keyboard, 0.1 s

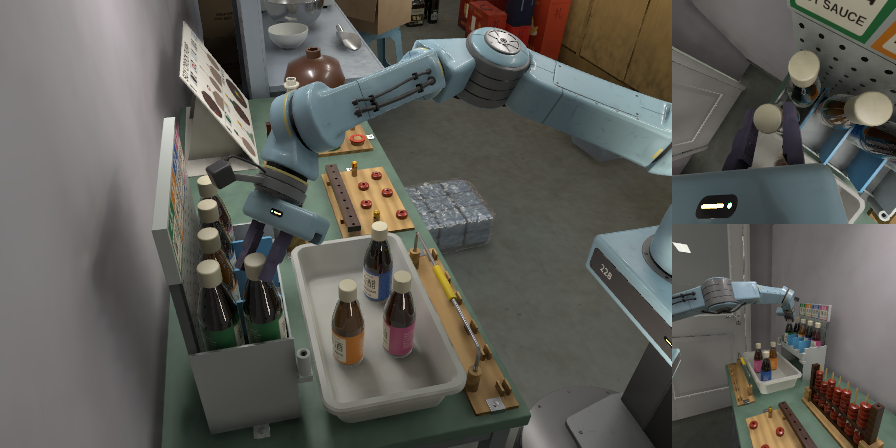R -119 442 501, -40 69 -60, -82 1 57, 27. Base. Camera 726, -1 61 79, 100 2 0

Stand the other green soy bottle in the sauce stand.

> f1 z15
